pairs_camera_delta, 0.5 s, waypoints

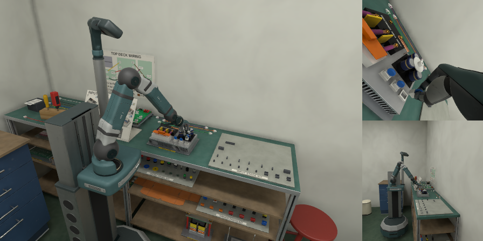R 38 95 1469, 31 87 38, 41 -49 77, 0, tips 16 38 125, 17 54 126, 7 45 63. Base. Camera 867, 4 -89 -45

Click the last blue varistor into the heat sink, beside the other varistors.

position x=-1 y=+14 z=+7 rotation rx=-0.5 ry=+0.1 rz=+0.3 thumb thumb_x=+3 thumb_y=+9 thumb_z=-3 index index_x=+1 index_y=-10 index_z=-3 middle middle_x=+0 middle_y=-1 middle_z=+0 | base forward=-1 left=+0 turn_left=+0.0
